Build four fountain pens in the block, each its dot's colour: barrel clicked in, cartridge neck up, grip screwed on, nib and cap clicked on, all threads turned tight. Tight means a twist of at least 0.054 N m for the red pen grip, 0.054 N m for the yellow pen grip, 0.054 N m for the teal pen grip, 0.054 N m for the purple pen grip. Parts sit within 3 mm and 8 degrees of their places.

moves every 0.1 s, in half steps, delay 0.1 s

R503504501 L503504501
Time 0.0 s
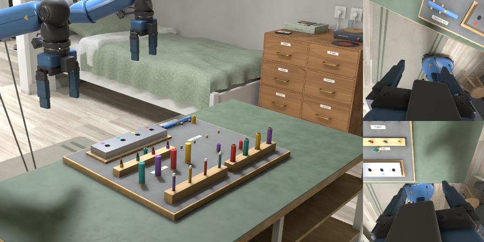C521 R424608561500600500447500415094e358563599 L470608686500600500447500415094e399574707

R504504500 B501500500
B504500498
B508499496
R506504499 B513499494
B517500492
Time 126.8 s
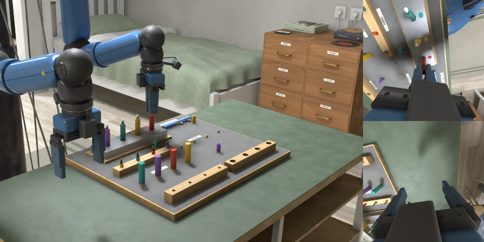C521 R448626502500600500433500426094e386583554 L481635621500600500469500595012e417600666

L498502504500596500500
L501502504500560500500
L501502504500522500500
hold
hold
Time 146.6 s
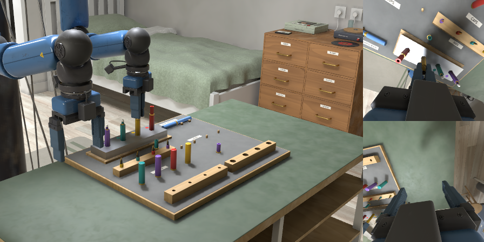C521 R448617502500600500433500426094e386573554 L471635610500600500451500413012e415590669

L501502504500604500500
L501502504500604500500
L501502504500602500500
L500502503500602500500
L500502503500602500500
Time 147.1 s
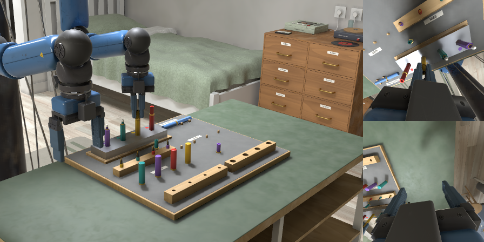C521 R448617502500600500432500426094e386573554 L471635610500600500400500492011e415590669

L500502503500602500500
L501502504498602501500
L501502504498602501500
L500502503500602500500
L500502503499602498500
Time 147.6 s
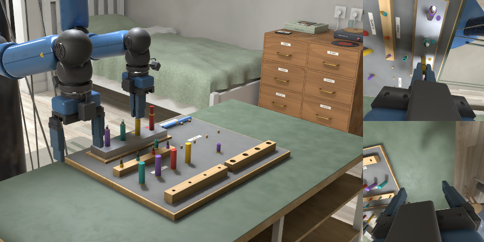C521 R448617502500600500433500426094e386573554 L471635610500600500436500577011e415590668

L500502503500602500500
L501502504500602500500
L501502504498604501500
L501502504498596501500
L500502503500558500500
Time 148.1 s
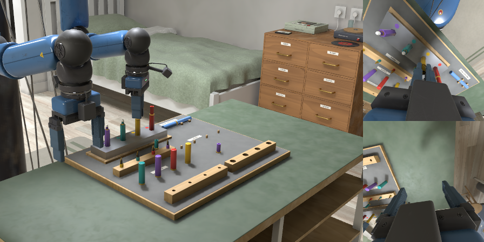C521 R448617502500600500433500426094e386573554 L471635610500600500528500596011e415590669

L500502503500520500500
hold
hold
L501502504500498500510
L501502504500490500508
L500502503500454500500
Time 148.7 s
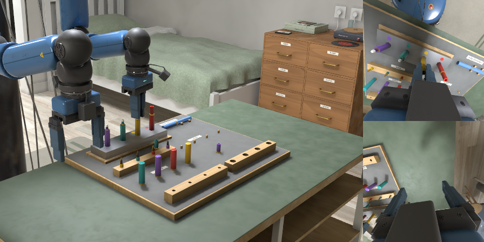C521 R448617502500600500433500426094e386573554 L471635609500600500550500586011e415590669

L500502503500418500500
L503502503500400500500
L503502503498398501500
L500502503498398501500
L500502503500398500500
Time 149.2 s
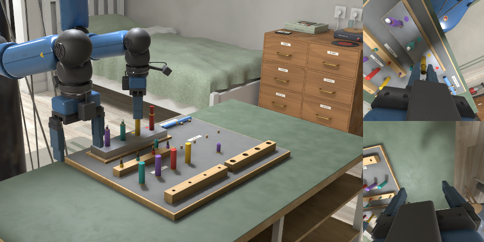C521 R448617502500600500433500426094e386573554 L471635609499600500473500596019e415590668

L501502504500396500500
L501502504500396500500
L501502504500398500500
L500502503500398500500
L500502503500398500500
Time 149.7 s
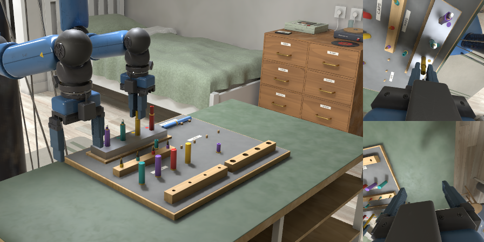C521 R448617502500600500433500426094e386573554 L471635609500600500409500541019e415590669

L501500504500398500500
L501500504498396501500
L500502503498398501500
L500502503501398502500
L503502503501398502500
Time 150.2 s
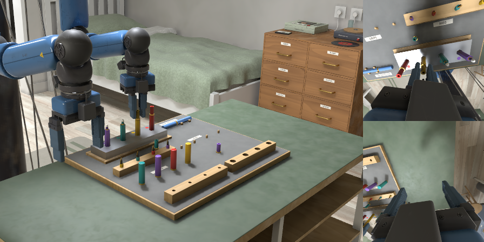C521 R448617502500600500433500426094e386573554 L470635609500600499415500448019e415590669

L503502503500398500500
L500502503500396500500
L500502503500398500500
L501502504500398500500
L501502504500398500500
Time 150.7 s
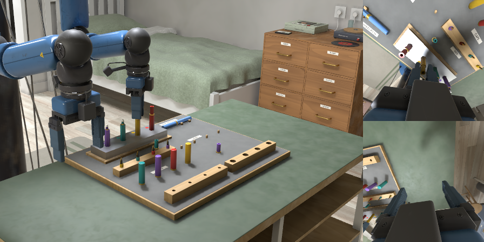C521 R448617502500600500433500426094e386573554 L471635609500600500495500400019e416590668

L501502504500398500500
L500502503500398500500
L500502503500396500500
L500502503499398498500
L501502504499406498489
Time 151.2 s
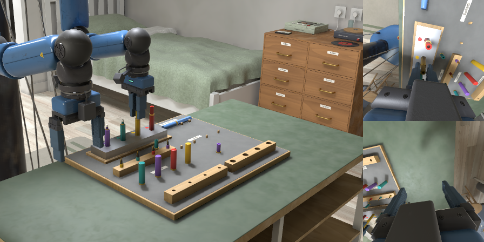C521 R448617502500600500433500426094e386573554 L471635609500600500580501439019e416590668

L501502504498444501500
L501502504498492501500
L500502503500544500500
L500502503500584500500
L500502503500600500500
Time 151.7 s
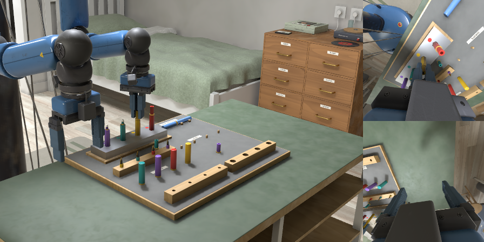C521 R448617502500600500433500426094e386573554 L471635610500600500594500465011e415590669

L501502504500602500500
L501502504500602500497
L501502504500602500497
L500502503500602500497
L500502503500604500497
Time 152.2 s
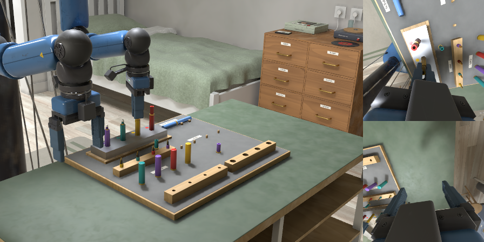C521 R448617502500600500432500426094e386573554 L471635609500600500526500403011e415590668

L501502504498604501497
L501502504498602501497
L500502503499602498497
L500502503499602498497
L500502503500602500497
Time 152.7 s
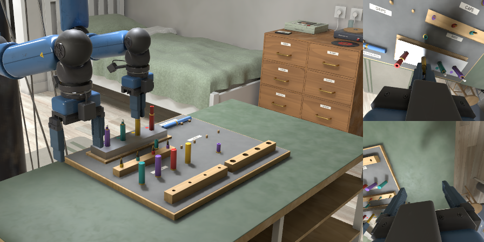C521 R448617502500600500433500426094e386573554 L471635610500600500435500424011e415590669

L503502503500602500500
L503502503500602500500
L500502503500602500497
L500502503500602500500
L501502504498602501500
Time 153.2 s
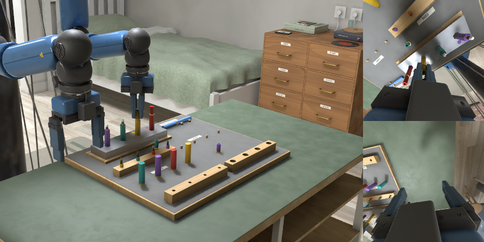C521 R448617502500600500433500426094e386573554 L471636609500600500401500511011e415590668

L501502504498602501500
L500502503500602500500
L500502503499602498500
L500502503500602500500
L501502504500602500500
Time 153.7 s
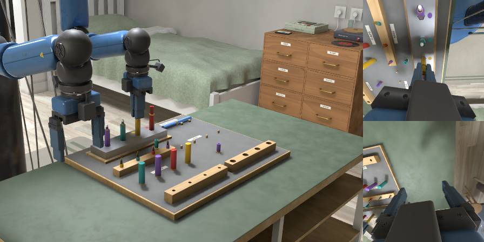C521 R448617502500600500433500426094e386573554 L471636609500600500452500588011e415590669

L501502504498602501500
L501502504500602500500
L500502503500596500500
L500502503500560500500
hold
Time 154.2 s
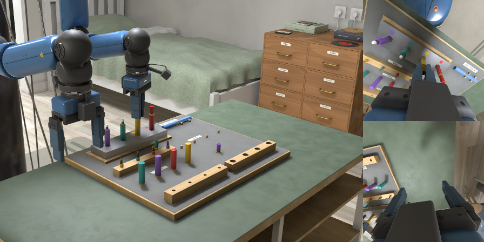C521 R448617502500600500433500426094e386573554 L471636609500600500543500590011e415590669

hold
hold
L501502504498498501508
L501502504498490501500
L500502503500454500500
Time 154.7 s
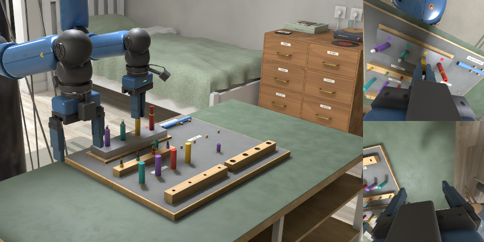C521 R448617502500600500433500426094e386573554 L471636610500600500550501587011e415590669

L500502503500418500500
L501502504500402500500
L503502503500398500500
L501502502500396500500
L500502503500396500500
